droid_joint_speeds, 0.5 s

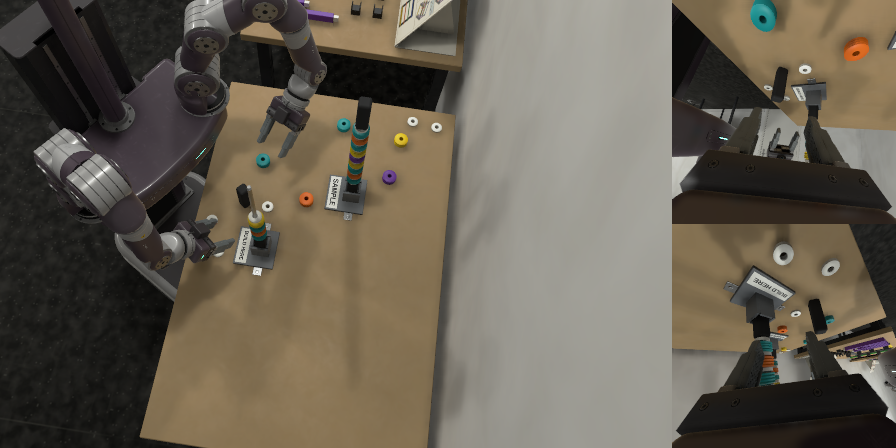R joints 4 18 30 130 -88 -45 4, 320 -48 152, 11 70 -71, -99 16 0, 60. L joints 43 17 26 124 -139 -55 13, 266 216 180, 2 -71 -70, 100 3 -1, 60. Torso joints 624. Base. Camera 845 -329 1568, -21 32 -93, 78 63 4

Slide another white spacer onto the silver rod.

[0.18, 0.21, 0.65, -0.23, 0.76, -0.19, -0.84, 0.36, 0.16, 0.47, -0.11, -0.56, 0.12, -0.09, 0.21, 0.36, 0.000, 0.000, 0.000, 0.000]
